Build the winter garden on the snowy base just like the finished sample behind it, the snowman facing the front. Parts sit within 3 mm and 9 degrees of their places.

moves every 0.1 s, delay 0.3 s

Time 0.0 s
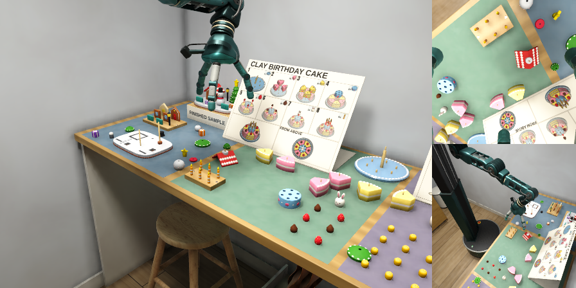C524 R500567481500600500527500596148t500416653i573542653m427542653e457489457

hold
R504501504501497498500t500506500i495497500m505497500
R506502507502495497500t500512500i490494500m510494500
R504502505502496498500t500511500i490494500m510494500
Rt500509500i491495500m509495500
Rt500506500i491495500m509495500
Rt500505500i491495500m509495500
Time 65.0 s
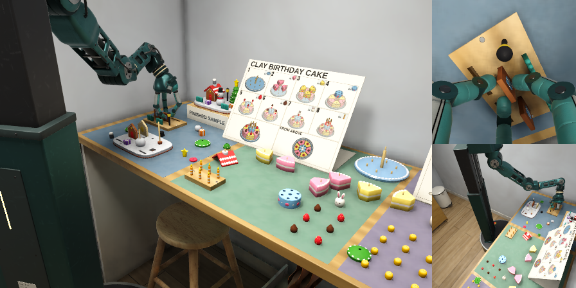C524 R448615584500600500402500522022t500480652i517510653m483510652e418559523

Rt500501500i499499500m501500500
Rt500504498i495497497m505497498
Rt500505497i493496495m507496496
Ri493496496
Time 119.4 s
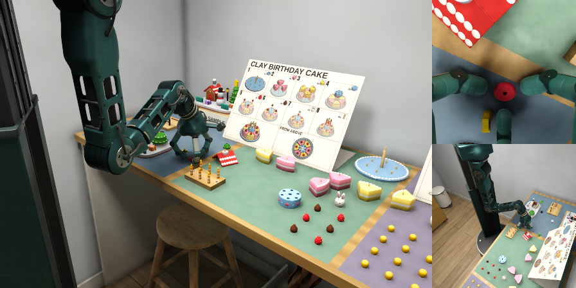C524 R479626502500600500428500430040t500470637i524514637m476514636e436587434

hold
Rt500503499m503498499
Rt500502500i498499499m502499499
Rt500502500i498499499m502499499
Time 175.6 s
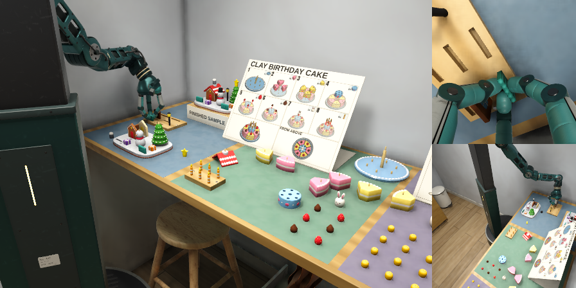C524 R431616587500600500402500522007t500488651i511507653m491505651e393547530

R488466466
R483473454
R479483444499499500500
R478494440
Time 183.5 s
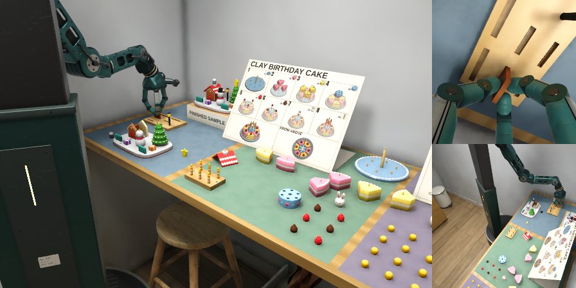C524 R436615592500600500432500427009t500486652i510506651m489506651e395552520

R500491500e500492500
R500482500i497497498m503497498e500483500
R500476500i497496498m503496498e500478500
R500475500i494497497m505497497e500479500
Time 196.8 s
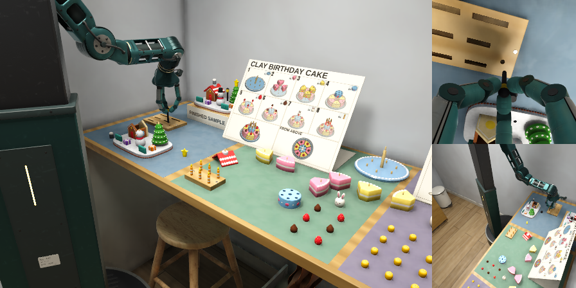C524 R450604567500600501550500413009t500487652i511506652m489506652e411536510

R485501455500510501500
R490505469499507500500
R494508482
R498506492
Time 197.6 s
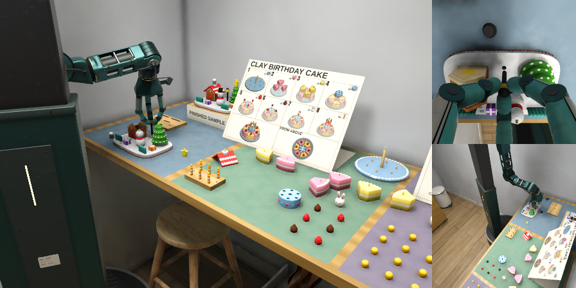C524 R441605538500600501529500404009t500487652i511506652m489506652e389549487

R500510500502500500500
R499510500
R500508500
R500507500
R500506500
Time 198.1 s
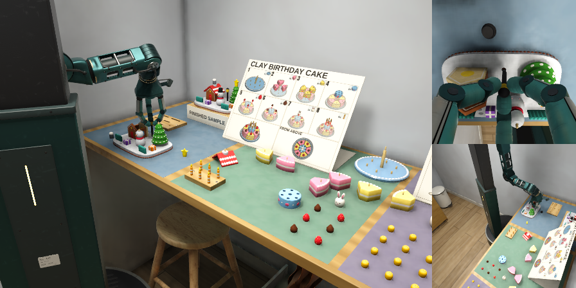C524 R441608538500600502529502404009t500487652i511506652m489506652e388549487

R500504500t500504498m505497498
hold
hold
Rt500503499i496497498m503498499
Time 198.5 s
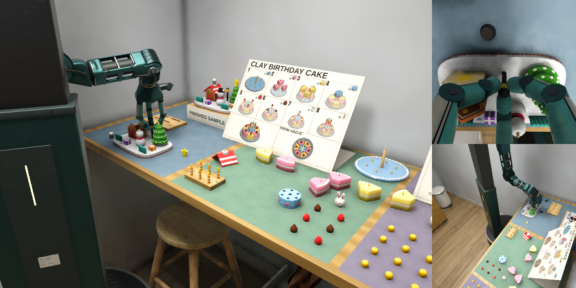C524 R441610538500600502529502404009t500487652i511506652m489506652e388549487

Rt500501499i499499499m501499499
Rt500499500i501500500m499500500
Rt500499500i501501500m499501500
Rt500498500i502501500m498501500
Rt500497500i502501500m498501500
Rt500496500i504502500m496502500
hold
Rt500498500
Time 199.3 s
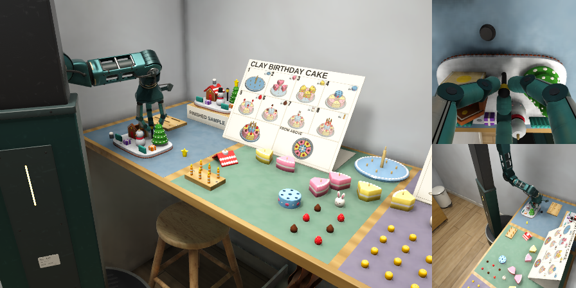C524 R441611538500600502529502404013t500485652i513507652m487507652e388549487

hold
Rt500499500
hold
hold
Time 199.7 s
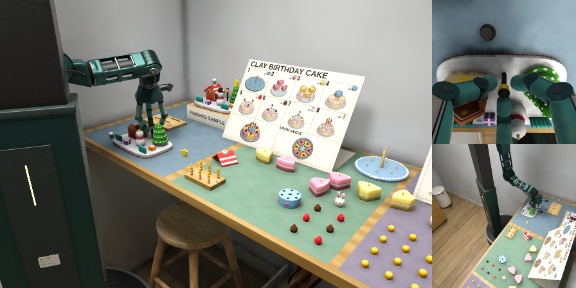C524 R441611538500600502529502404021t500481652i516509652m484509652e388549487

R500490500
R500478499
R504467495500503501500
R511461487500506501500
R523466473499512500500
R534477460499517500500
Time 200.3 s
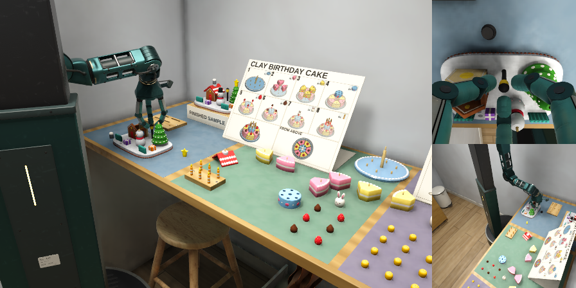C524 R441606538501600502530502404021t500481652i516509652m484510652e388549487

R540489453499519501500
R541500452498519501500
R535511459498516500500
R526517469499513500500
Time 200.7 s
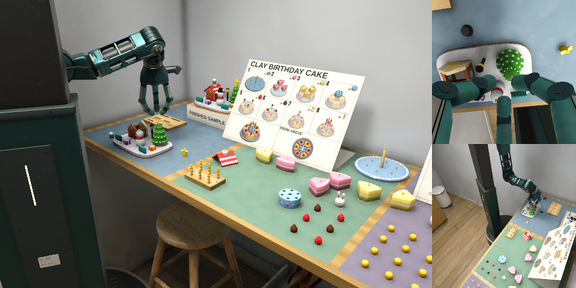C524 R450592527501600502513502401021t500481652i516509652m483510652e391548486

R516518481499508499500
R507516492499503499500
R502510498
hold
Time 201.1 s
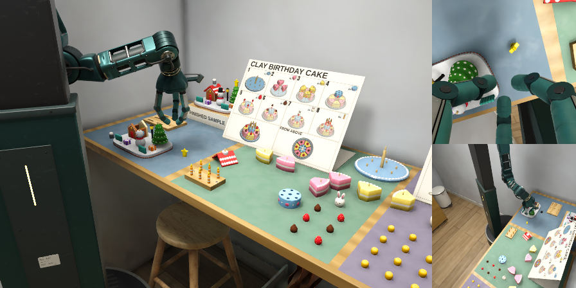C524 R466596508499600501487501401021t500481652i516509652m483510652e399547482

hold
R500500500
Ri501500500m499500500
Rt500491503i508505503m492505503
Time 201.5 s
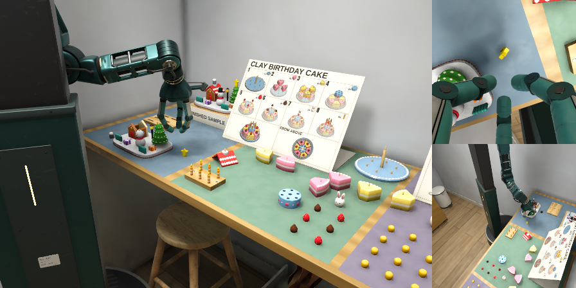C524 R467600507500600500486500401021t500481652i516509652m483510652e399547482

Rt500470506i527515506m474515506
Rt500452504i544526503m456525503
Rt500451498i547527497m453527497
Rt500464494i533519494m467519494
Rt500481495
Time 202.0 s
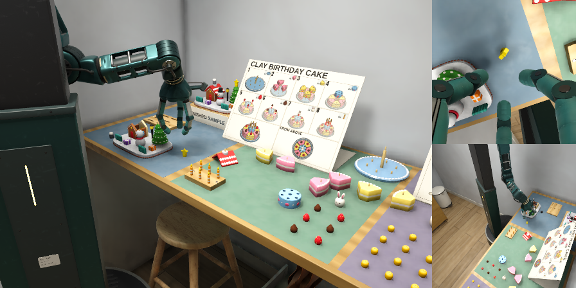C524 R467600507500600500486500401059t500461658i532519658m468518658e399547482

hold
hold
hold
R504502501500501500500t500506500i498499500m502499500
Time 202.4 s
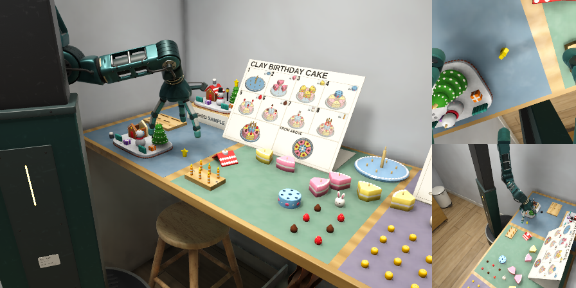C524 R467600507500600500486500401148t500417653i572542653m428541653e399547482

R509504502500503500500t500514500i493496500m507496500
R509506503500504500500t500512500i490494500m510494500
R507509502500504500500t500509499i491495499m509495499
R504511501500504500500t500505499i491495499m509495499
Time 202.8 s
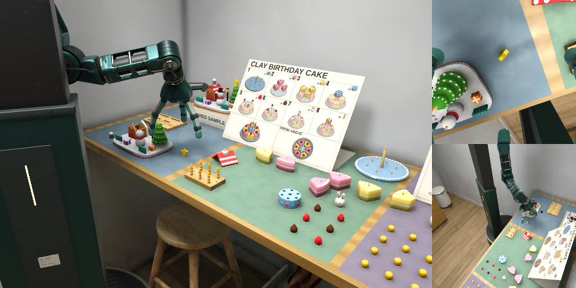C524 R468600507500600500485500401147t500420653i571541653m429541653e399547482

R503511501500504500500t500504500i491495500m509495500
R502511501500503500500t500504500i490494500m511494500
R501511500500503499500t500506500i489494500m511494500
R500511500t500507500i490494500m510494500
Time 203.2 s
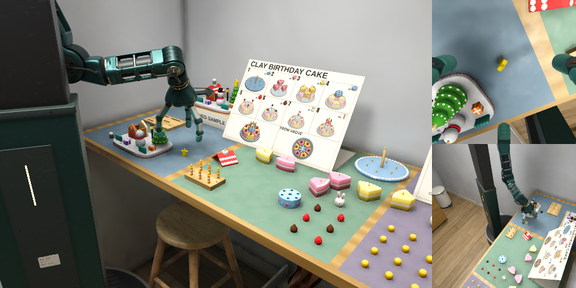C524 R471604508500600500479500402119t500432652i559534652m441534652e401546483

R500510500500501500500t500508500i490494500m510494500
R500506500t500508500i489494499m511494498
Rt500508500i490494495m510494494
Rt500509500i490494490m510494489
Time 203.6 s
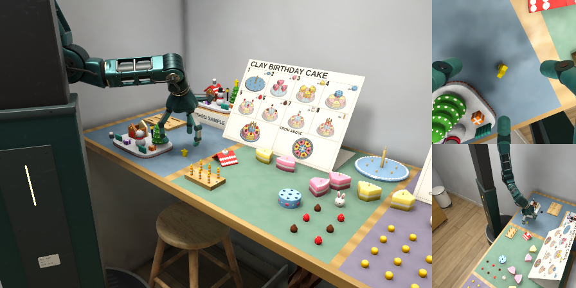C524 R471610508500600500476500403092t500440652i545526652m455526652e402546483

Rt500510500i489494485m511494486
Rt500512494i490494489m510494490
Rt500512490i491495494m509495495
Rt500511487i491495499m509495499
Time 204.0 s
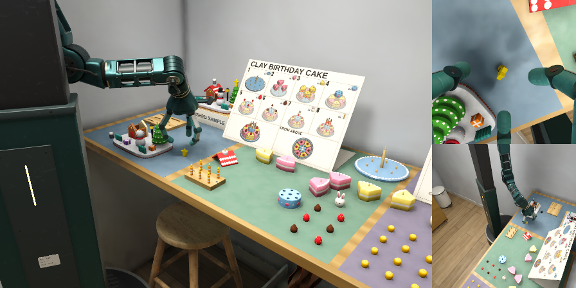C524 R471610508500600500475500403067t500450652i533519645m468519644e402546483

Rt500512490i495497500m505497500
Rt500509494i495497500m505497500
Rt500507497
R500502500t500505499
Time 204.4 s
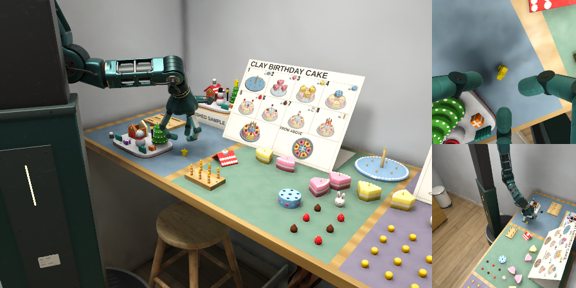C524 R471610508500600500475500403037t500468639i521512637m480512637e402546483

R500505500t500505500
R500508500t500505500
R500509500500501500500t500502499i497498498m503498498
R500510500t500501500i499500500m500500499
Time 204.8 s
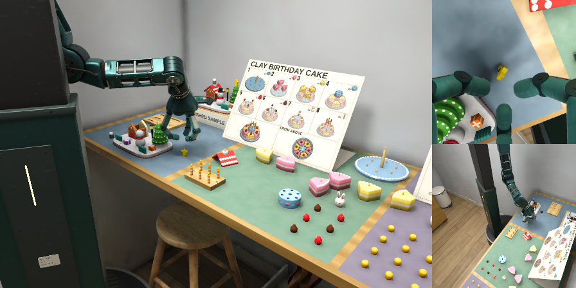C524 R471611508500600500476500403027t500475636i518510637m482510637e402546483

R500509500t500501500m499500500
R499509499
R500510499
R500510500
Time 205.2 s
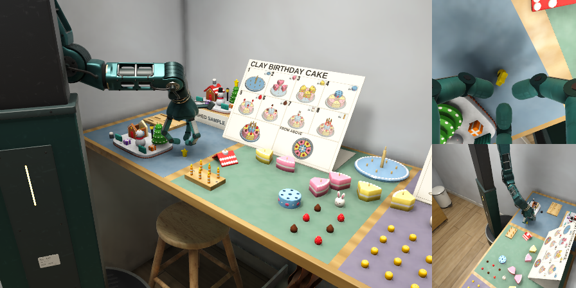C524 R471615508500600500475500403023t500478636i517510636m484509636e402546483

R500509500500501500500
R500508500
R500507500
R500505500
